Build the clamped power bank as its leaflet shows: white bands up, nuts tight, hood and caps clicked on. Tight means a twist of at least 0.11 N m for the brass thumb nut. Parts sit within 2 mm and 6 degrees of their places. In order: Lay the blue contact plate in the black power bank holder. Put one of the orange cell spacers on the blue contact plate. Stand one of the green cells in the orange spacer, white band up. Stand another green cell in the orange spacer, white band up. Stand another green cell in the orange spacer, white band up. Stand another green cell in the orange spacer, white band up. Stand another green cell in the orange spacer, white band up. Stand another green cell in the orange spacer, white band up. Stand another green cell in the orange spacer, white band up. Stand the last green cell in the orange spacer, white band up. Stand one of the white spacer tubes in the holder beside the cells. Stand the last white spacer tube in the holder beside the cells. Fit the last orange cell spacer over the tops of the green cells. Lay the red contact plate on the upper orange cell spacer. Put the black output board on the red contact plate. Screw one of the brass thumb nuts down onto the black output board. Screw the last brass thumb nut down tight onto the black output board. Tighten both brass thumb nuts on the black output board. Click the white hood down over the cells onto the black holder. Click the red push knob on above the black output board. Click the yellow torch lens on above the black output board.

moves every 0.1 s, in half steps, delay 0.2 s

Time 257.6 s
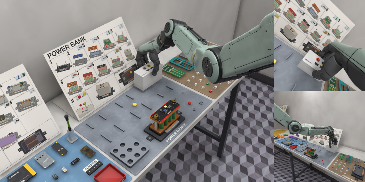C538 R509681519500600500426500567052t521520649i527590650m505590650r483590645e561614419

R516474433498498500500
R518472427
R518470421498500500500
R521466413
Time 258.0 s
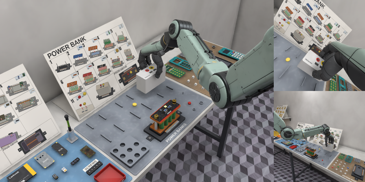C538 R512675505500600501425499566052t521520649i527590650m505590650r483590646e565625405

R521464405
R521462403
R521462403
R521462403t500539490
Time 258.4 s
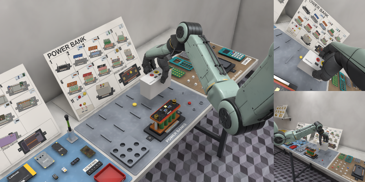C538 R516667485500600501425499567052t521520649i527590650m505590650r483590646e570633387

R521464405
R521470413
R516478427
R511496455
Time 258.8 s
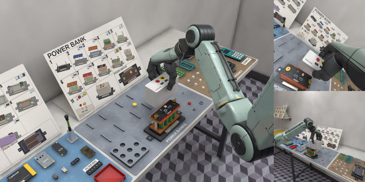C538 R521658464499600501425499567052t521520649i527590650m505590650r483590646e575637371

R505512478
R500512494
hold
hold
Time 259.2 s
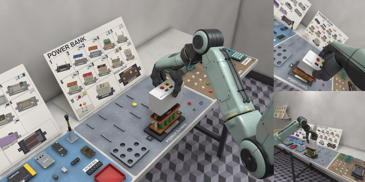C538 R524658455500600500425500566052t521520649i527590650m505590650r483590646e577637366

R500500498t499539489r501494499
hold
hold
R500504500500498500500
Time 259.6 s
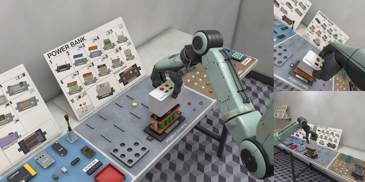C538 R523658455500600500425500566052t520520649i527590650m505590650r484590646e577637366

R498514500500494500500
R498518500
R500516500500498500500
R500516500
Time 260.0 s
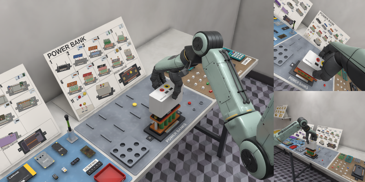C538 R523661455500600500423500564052t520520649i527590650m505590650r484590646e577637365

R500516500
R500514500
R500514500
R500516500
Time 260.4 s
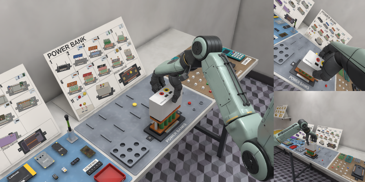C538 R523664455500600500423500564052t520520649i527590650m505590650r484590646e578638364

R500516500
R500512500
hold
hold
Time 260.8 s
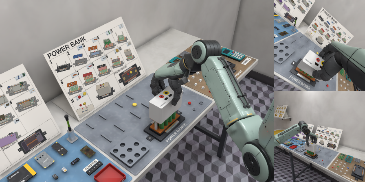C538 R523668455500600500423500564052t520520649i527590650m505590650r484590646e578638363

R500502500
R500522500
R498542498
R498546498
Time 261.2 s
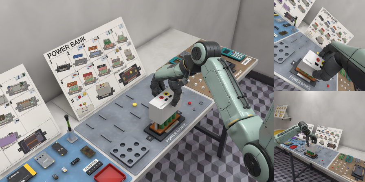C538 R523670455500600500423500564052t520520649i527590650m505590650r484590646e578638363

R500542500500502500500
R500530500
R500520500
R500514500
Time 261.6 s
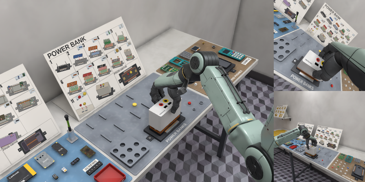C538 R523679455500600499424501565052t520520649i527590650m505590650r484590646e579638361

R500512500
R500516498
R500520498
R500526500
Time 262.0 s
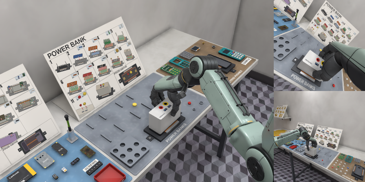C538 R523681455500600500424500565052t520519649i527590650m505590650r484590646e579638360

R500530500t503539489m500488497
R500528498
hold
R500520498
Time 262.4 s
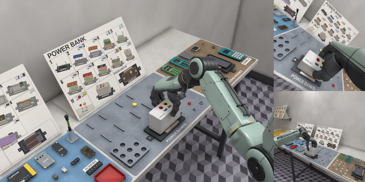C538 R523681455500600500424500565052t520519648i527589650m505589649r484589645e579638360

R500510498
R500502498
R500496498
R500494498
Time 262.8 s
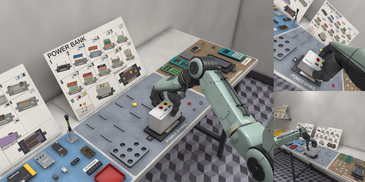C538 R523681455500600500424500565052t520519648i527589650m505589649r484589645e579638360

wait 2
R500498498t501521497i500489498m500494499r500497500
R500500498t500499500i500499500m500499500r500499500
Ri500501500m500501500r500501500
hold
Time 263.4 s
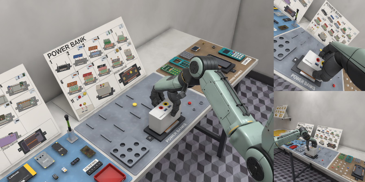C538 R523681455500600500424500565053t520518648i527590650m505590650r484590646e579638360

Rt500500499i500501500m500501500r500501500
R500498498m500501500r500501500
R500488500t500496500i500504500m500505500r500506500
R500476500t500493501i500509500m500509500r500510499
R502472500t500495501i500509500m501509500
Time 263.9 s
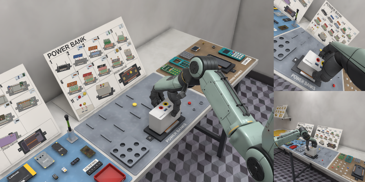C538 R523680455500600499424500565057t520516648i527593650m505593650r484592646e579638360

R502474500i500505500m501504500r500504500
R500472500t500501500i500501500
R500476500i500499500m500499500
R500486502
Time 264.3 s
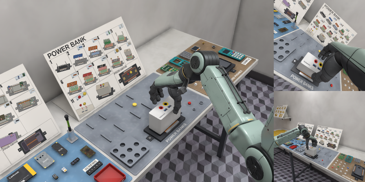C538 R523674455500600500424500565072t519511649i527601650m505601650r484601645e579638361

hold
hold
R500500500
hold
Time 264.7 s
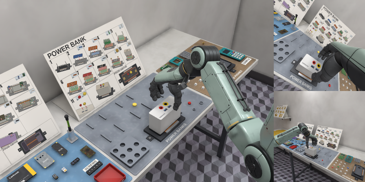C538 R523672455500600499424500565070t519512648i527600650m505600650r484601645e578638362

Rt500498501i499504501m500494498r500499500
Rt500490501i497512501m500478488r500481494
Rt500482500i495519499m501457464r501455473
Rt500479498i494519497m502463453r503452450
Rm502478456r504470447
hold
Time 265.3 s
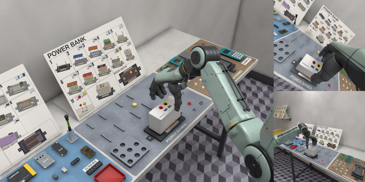C538 R523672455500600499424500565074t519498649i523616650m506565625r482566629e578638362

Rr500498487
Rm500499496r500500493
Rr500501495
Rm500500499
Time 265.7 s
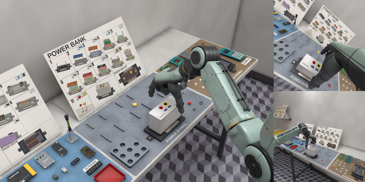C538 R523672455500600499424500565082t519487647i520625648m508553591r487547583e578638362

hold
Rt500506501i499492502
R509500513t500510501i499488502
R521500523t500512501i500486501
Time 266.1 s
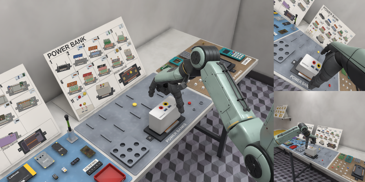C538 R523672455500600499424500565080t519489648i520623649m508553590r486548580e578638362

R526506529t500511500i500488500
R528512530t500511500i500490500
R528514530t500510500i500490496
R526516529t500510496i500490490
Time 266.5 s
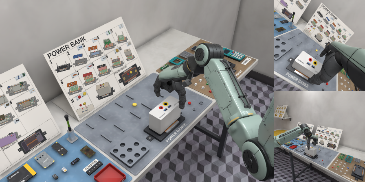C538 R529674462500600499424500565054t519505649i519604650m508553590r486548580e578637366

R527518527t501511489i502490485
R526516529500502500500t502510484i503491485
R526514529t501507486i502491491
R527516527t501507490i501491496
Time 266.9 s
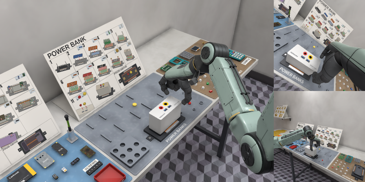C538 R535677468499600499424500565033t521520636i522590633m508553590r486548580e578637370

R527516527t501508495i501491499
R526516529t501510498
R526516529502502498500t501508500i501495500
R526516529t500506500i500496500
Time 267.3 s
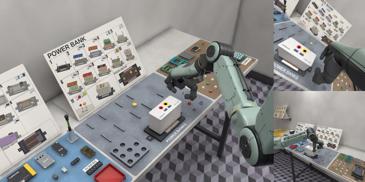C538 R540681474499600499424500565020t522528629i523580631m508553590r486548580e578636374

R527516527t500501500i500499500
R525516527t500498499i500497499m500500499r500500499
R525518527t500498500i500499500m500500499r501500500
R525522527t500502500m500500501r501500500
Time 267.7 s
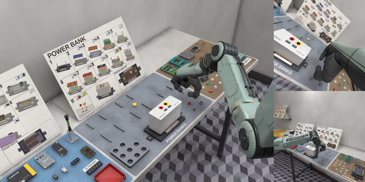C538 R546684480500600499425500566014t522532629i523577631m508553590r486548580e579635379

R525528525500502500500t500504500m500500501r500500501
R521532521t500501499i500499499r499500500
R513532513t500503498i501496498m500500497r499500498
R506526506502500500500t500502500i500501500m500500499r500499500
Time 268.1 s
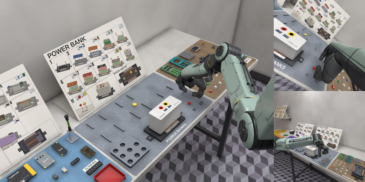C538 R551691486500600499425500566011t522534629i523577631m508552590r487548580e580634384

R502516502t500502500i500498500r500500499
Rt500501501i500502501m500500502r500500501
hold
hold
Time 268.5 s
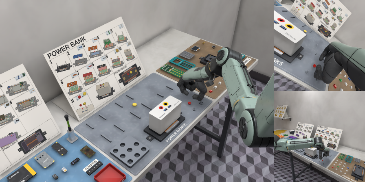C538 R552694487500600500425500566009t522536628i524576630m508552590r486548579e580634385

R498518500
R498534500
R498536500
R498530500
R500522500
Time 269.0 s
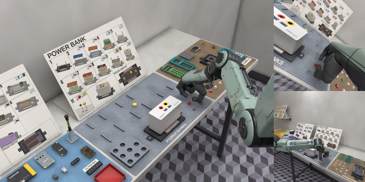C538 R552699487500600500425500566009t522536629i524576630m508552590r486548580e580634385

R500514500
R500508500
hold
R500500498
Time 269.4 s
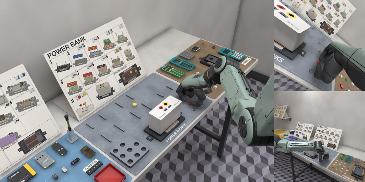C538 R552704487500600500425500566009t522536629i524576630m508552590r486548580e580634386

Rt500501500i500499500
Rt500504500i500495500
hold
Rt500503500i500495500
Ri501495500
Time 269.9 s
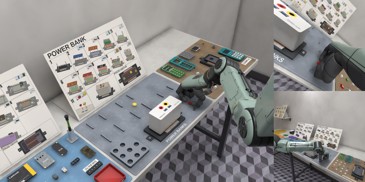C538 R552704487500600500425500566005t522539629i524574630m508552590r486548580e580634386

Rt500501500i501495500
Rt500503500i501495500
Rt500500499i500499499
Rt500503498i500498498m500500498r500500498
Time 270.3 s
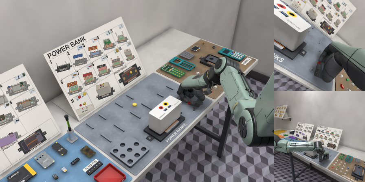C538 R552704487500600500425500566000t523541629i525568631m508552590r486548580e580634386

Rm500500496r500500497
R500498500t500505499i500496499r500500496
R500492500t501505498m500500496r500500496
R500482500i501495498m500500496r500500497
